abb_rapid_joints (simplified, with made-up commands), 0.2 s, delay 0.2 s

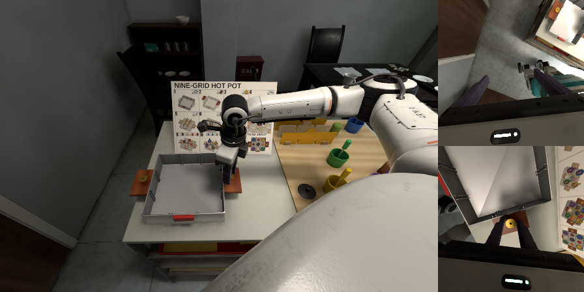R joints 77 61 -90 113 -101 82 21, 409 -277 82, 1 0 -100, 53 -85 1, 36. L joints -1 130 40 100 -40 111 -144, 301 322 496, 0 0 -100, 0 -100 0, 128. Torso joints 402. Base. Head -34 45. Camera 137 -46 574, 59 -40 -70, -57 -82 0
T_ROB_R: MoveAbsJ [76.5,60.8,-90.0,113.3,-101.2,81.6,21.4], v10, fine, tool0;
T_ROB_R: g_MoveTo 36.2;
T_ROB_L: MoveAbsJ [-1.2,129.8,40.0,100.3,-40.1,110.8,-144.5], v10, fine, tool0;
T_ROB_L: g_MoveTo 128.0;
Set_torso [401.8];
Set_base [0.0,0.0,0.0];
Set_head [-34.5,44.7];

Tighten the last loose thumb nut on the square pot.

T_ROB_R: MoveAbsJ [77.0,60.8,-90.5,113.0,-100.7,81.4,-29.5], v10, fine, tool0;
Set_base [0.0,0.1,0.0];
Set_head [-34.4,44.7];
